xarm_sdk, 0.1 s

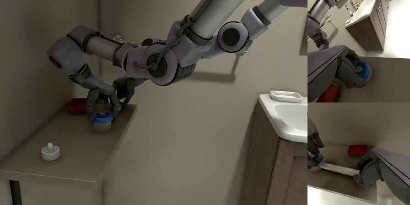R 597 9 19, -26 56 -79, 90 43 1, 15, tips 15 31 123, 22 60 124, 5 62 125, -12 43 55, -28 40 51. L 521 165 45, 1 1 -100, 31 95 1, 53, tips 15 -13 124, 24 -81 125, 5 -81 125, -11 -40 65, -27 -38 58. Base. Camera -114 748 415, 56 -75 -35, -79 -61 4
right.set_servo_cartesian([596.7, 9.4, 19.5, 179.6, -38.1, 115.5])
right.set_gripper_position(130)
right.move_thumb(14.7, 31.5, 123.5)
right.move_index(21.7, 60.3, 124.1)
right.move_middle(5.0, 62.0, 124.8)
right.move_ring(-11.8, 42.6, 55.3)
right.move_little(-27.7, 40.1, 50.9)
left.set_servo_cartesian([520.6, 164.5, 45.0, 179.5, 0.2, 162.1])
left.set_gripper_position(469)
left.move_thumb(14.8, -13.1, 124.3)
left.move_index(23.6, -81.3, 125.5)
left.move_middle(5.0, -80.9, 125.1)
left.move_ring(-11.3, -40.0, 64.6)
left.move_little(-27.1, -37.9, 58.4)
base.move(0.0, 0.0, 0.0)

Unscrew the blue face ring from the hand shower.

right.set_servo_cartesian([593.4, 9.8, 15.6, 180.1, -38.1, 115.4])
right.set_gripper_position(1)
right.move_thumb(18.0, 61.9, 110.3)
right.move_index(20.7, 43.3, 116.9)
right.move_middle(5.0, 50.1, 120.6)
right.move_ring(-11.7, 42.6, 55.2)
right.move_little(-27.3, 39.4, 51.4)
left.set_servo_cartesian([518.9, 164.3, 44.3, 179.8, 0.0, 185.5])
left.set_gripper_position(329)
left.move_thumb(17.6, -44.7, 117.0)
left.move_index(22.6, -66.0, 123.1)
left.move_middle(5.0, -65.1, 121.0)
left.move_ring(-11.3, -40.0, 61.8)
left.move_little(-27.1, -37.9, 56.1)
base.move(-0.1, 0.1, 0.0)
